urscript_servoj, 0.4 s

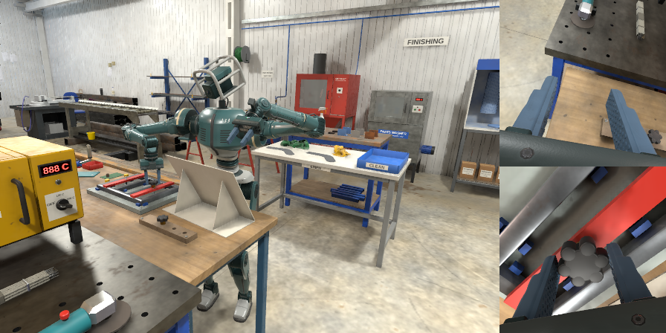R joints 60 72 -70 135 -103 90 -164, 314 -262 95, 0 1 -100, -71 71 0, 47. L joints 118 72 -93 116 -106 60 40, 535 290 396, 83 -17 -53, -19 -98 2, 49. Torso joints 434. Base. Camera 1540 701 619, -90 -32 -28, -34 94 2
servoj([1.0474, 1.2526, -1.2274, 2.3514, -1.7920, 1.5642, -2.8583]) # right
rq_move(146) # right
servoj([2.0537, 1.2572, -1.6192, 2.0203, -1.8442, 1.0407, 0.7032]) # left
rq_move(141) # left
set_torso([0.434])
set_base([0.000, 0.000, 0.0000])

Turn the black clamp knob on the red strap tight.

servoj([1.0424, 1.2572, -1.2212, 2.3470, -1.7902, 1.5624, -2.7816]) # right
rq_move(178) # right
servoj([2.0537, 1.2559, -1.6193, 2.0200, -1.8448, 1.0411, 0.7041]) # left
set_base([0.000, 0.000, -0.0001])
